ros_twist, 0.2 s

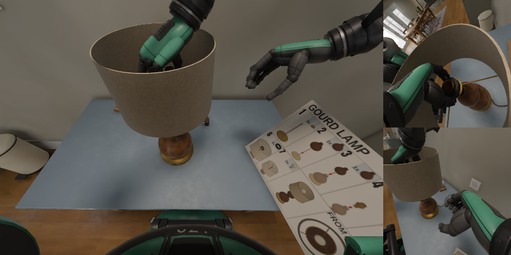R 418 -177 347, -34 47 -81, 82 57 -1, 47, tips 15 16 124, 21 78 125, 4 78 125, -13 78 122, -27 80 110. L 418 68 355, 0 0 -100, 48 -87 0, 53, tips 15 -13 125, 23 -82 125, 6 -81 125, -10 -40 66, -21 -39 59. Base. Head 0 45. Camera 142 0 550, 60 0 -80, 0 -100 0

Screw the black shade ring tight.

right_twist: {linear: {x: 0.000, y: 0.000, z: 0.000}, angular: {x: 0.00, y: 0.00, z: 0.00}}
right_gripper: {position: 0.047}
right_thumb: {thumb_x: 0.000, thumb_y: 0.000, thumb_z: 0.000}
right_index: {index_x: 0.000, index_y: 0.000, index_z: 0.000}
right_middle: {middle_x: 0.000, middle_y: 0.000, middle_z: 0.000}
right_ring: {ring_x: 0.000, ring_y: 0.000, ring_z: 0.000}
right_little: {little_x: 0.000, little_y: 0.000, little_z: 0.000}
left_twist: {linear: {x: 0.002, y: -0.002, z: -0.001}, angular: {x: 0.00, y: 0.00, z: -0.05}}
left_gripper: {position: 0.051}
left_thumb: {thumb_x: 0.000, thumb_y: 0.018, thumb_z: 0.000}
left_index: {index_x: 0.000, index_y: 0.011, index_z: 0.000}
left_middle: {middle_x: 0.000, middle_y: 0.009, middle_z: 0.000}
left_ring: {ring_x: 0.000, ring_y: 0.000, ring_z: 0.000}
left_little: {little_x: 0.000, little_y: 0.000, little_z: 0.000}
cmd_vel: {linear: {x: 0.000, y: 0.000}, angular: {z: 0.00}}
head: {pan: 0.00, tilt: 0.00}
